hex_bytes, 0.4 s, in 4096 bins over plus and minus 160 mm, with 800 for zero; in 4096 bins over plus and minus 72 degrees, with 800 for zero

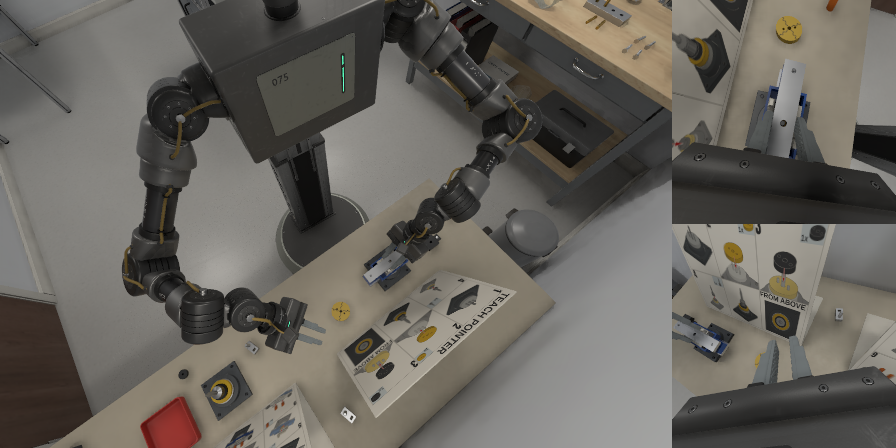R -78 789 44, 67 71 -21, -30 0 -95, 17. L 126 906 265, -41 86 -31, -59 0 81, 31. Base. Camera 1837, -4 92 39, 100 4 0

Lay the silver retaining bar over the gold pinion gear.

800800800800800800D907F97FF810800800800FFD800800800
